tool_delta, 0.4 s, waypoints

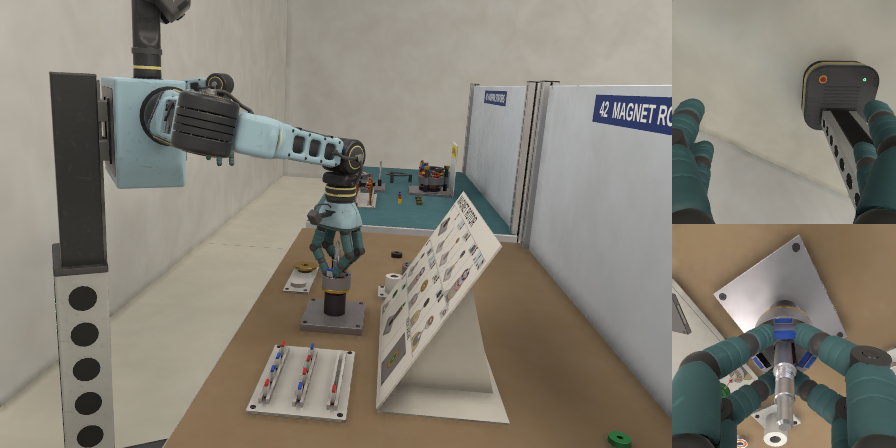R 19 351 1111, 0 100 0, -81 0 59, 10, tips 18 -13 131, 19 14 131, -19 5 127, -19 -6 127. L -344 238 1786, 0 100 0, 43 0 -90, 112, tips 19 66 131, 19 -66 131, -19 -66 131, -19 66 131. Base. Camera 1314, 1 23 97, 100 -5 0

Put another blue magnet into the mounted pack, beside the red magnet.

R500500500500500500502t500498500i500502500m500502500r500498500 L500500500500500500500 B500500500
